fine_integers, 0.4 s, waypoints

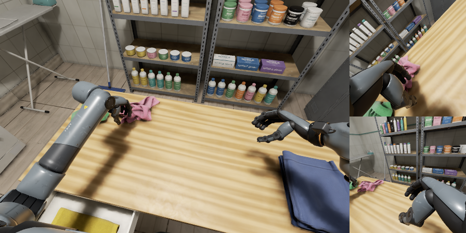R 473 -220 1053, 0 65 -76, 100 1 0, 45, tips 16 16 123, 26 77 125, 6 78 124, -15 78 121. L 565 306 924, -10 2 -99, -95 31 10, 44, tips 17 -17 124, 26 -77 125, 6 -77 125, -15 -78 121. Base. Head 8 50. Camera 126 11 1496, 64 9 -77, 14 -99 0
47283,-22039,105317,-18060,-18226,-6630,4485,1648,1616,12331,2632,7742,12477,560,7759,12448,-1533,7759,12086,56477,30584,92369,18034,-24813,-1122,4425,1663,-1655,12379,2630,-7730,12483,560,-7730,12491,-1533,-7762,12113,0,0,0,1388,8730

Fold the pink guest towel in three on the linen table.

47281,-22037,105314,-18059,-18227,-6628,4515,1658,1679,12331,2616,7722,12477,560,7768,12446,-1523,7745,12088,59170,35850,90079,12311,-28657,-462,4420,1671,-1630,12380,2613,-7747,12484,560,-7738,12488,-1512,-7734,12116,0,0,2,1387,8732
